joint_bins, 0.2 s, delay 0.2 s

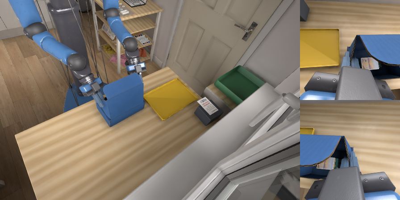R joints -13 -5 102 -2 -55 0, 546 -114 155, 66 12 -74, 22 -97 4, 7. L joints -13 -4 102 -3 -55 0, 546 117 154, 66 -11 -74, -21 -98 -4, 6. Torso joints 777. Base. Camera 1000 -291 834, -40 46 -79, 61 78 14

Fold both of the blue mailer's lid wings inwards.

115 127 125 98 131 177 0 116 126 125 100 132 175 0 128 128 128 128
